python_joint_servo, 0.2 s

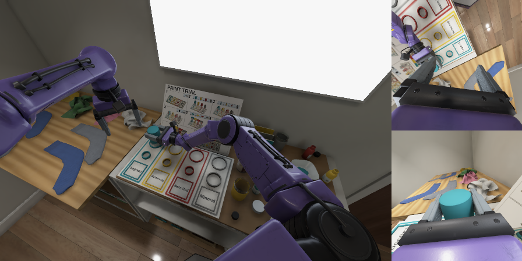R joints 90 13 25 59 132 -62 32, 737 -101 112, 77 64 1, 64 -77 0, 64. L joints 130 -11 33 50 12 -99 63, 587 0 317, 0 0 -100, 0 100 0, 94. Torso joints 764. Base. Camera 122 -38 683, 63 -34 -70, -47 -88 0
right.servo_j([1.577, 0.227, 0.434, 1.021, 2.304, -1.088, 0.553])
right.gripper.move(0.064)
left.servo_j([2.277, -0.200, 0.572, 0.874, 0.217, -1.724, 1.097])
left.gripper.move(0.094)
torso.move(0.764)
base.move(0.000, 0.000, 0.000)

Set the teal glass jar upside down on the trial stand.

right.servo_j([1.579, 0.228, 0.434, 1.025, 2.304, -1.089, 0.550])
right.gripper.move(0.056)
left.servo_j([2.281, -0.199, 0.573, 0.880, 0.216, -1.720, 1.096])
